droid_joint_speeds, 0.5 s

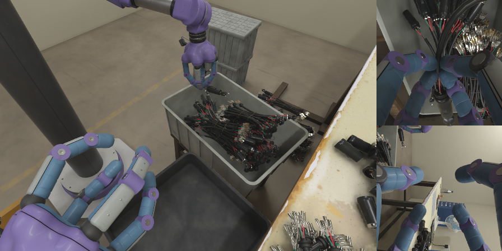R joints 26 19 55 145 -129 -10, 594 -199 902, -5 99 -12, 68 12 73, 66, tips 0 -43 179, 43 0 179, 0 43 179, -43 0 179. L joints 0 14 86 45 -92 -48, 506 343 630, 15 -6 -99, -26 96 -10, 10, tips 0 15 178, 15 -1 177, 1 -15 178, -11 1 177. Camera 754 -312 1195, -28 58 -76, 91 42 0

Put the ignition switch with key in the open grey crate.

[0.00, 0.00, 0.00, 0.00, 0.00, 0.00, 0.66, 0.000, 0.000, 0.000, 0.000, 0.000, 0.000, 0.000, 0.000, 0.000, 0.000, 0.000, 0.000, 0.10, -0.17, -0.61, -0.71, 0.73, -0.27, 1.00, 0.000, 0.000, 0.000, 0.000, 0.000, 0.000, -0.003, 0.000, 0.000, 0.000, 0.000, 0.000]
